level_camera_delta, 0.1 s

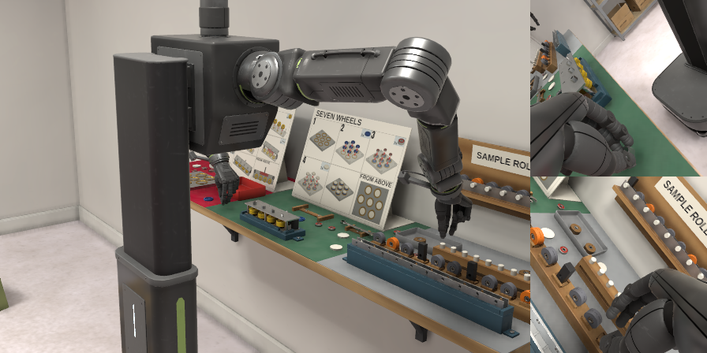R 396 488 1332, 0 100 0, 60 0 80, 16, tips 12 25 104, 20 54 105, 5 54 106, -8 33 55, -18 33 50. L -125 610 1935, -1 100 1, -52 -1 85, 2, tips 13 -31 105, 20 -48 106, 6 -44 106, -8 -33 51, -18 -33 46. Base. Camera 640, 0 27 96, 100 -1 0

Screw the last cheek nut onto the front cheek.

R500500500500500500501t500500500i500500500m500500500r500500500l500500500 L530466459500468499498t501491497i499504499m500503498r500500500l500499499 B500500500
